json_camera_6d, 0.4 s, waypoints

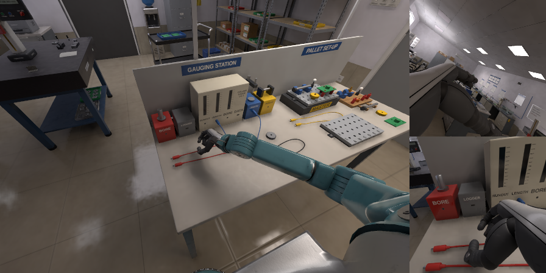R -30 41 642, -73 49 49, 1 -70 71, 13, tips 17 27 106, 18 67 107, 6 43 75. L -417 50 -178, -49 -59 65, 82 -5 57, 96, tips 15 12 123, 21 -106 124, 4 -106 125. Base. Head -22 45. Camera 543, 0 -71 -71
{"right": {"position": [-0.030, 0.041, 0.642], "rotation": [-0.688, -0.522, -0.504, 0.010, -0.701, 0.713], "gripper": 0.013, "thumb": [0.017, 0.027, 0.106], "index": [0.018, 0.067, 0.107], "middle": [0.006, 0.043, 0.075]}, "left": {"position": [-0.417, 0.050, -0.178], "rotation": [0.305, -0.809, -0.502, 0.818, -0.047, 0.573], "gripper": 0.096, "thumb": [0.015, 0.012, 0.123], "index": [0.021, -0.106, 0.124], "middle": [0.004, -0.106, 0.125]}, "base": [0.000, 0.000, 0.000], "head": [-0.388, 0.784]}

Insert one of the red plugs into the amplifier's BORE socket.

{"right": {"position": [-0.064, 0.088, 0.631], "rotation": [-0.611, -0.401, -0.682, -0.308, -0.673, 0.672], "gripper": 0.013, "thumb": [0.017, 0.027, 0.106], "index": [0.018, 0.066, 0.108], "middle": [0.006, 0.043, 0.075]}, "left": {"position": [-0.418, 0.051, -0.178], "rotation": [0.304, -0.809, -0.502, 0.819, -0.048, 0.573], "gripper": 0.096, "thumb": [0.015, 0.012, 0.123], "index": [0.021, -0.106, 0.124], "middle": [0.004, -0.106, 0.125]}, "base": [0.000, 0.000, 0.000], "head": [-0.388, 0.784]}
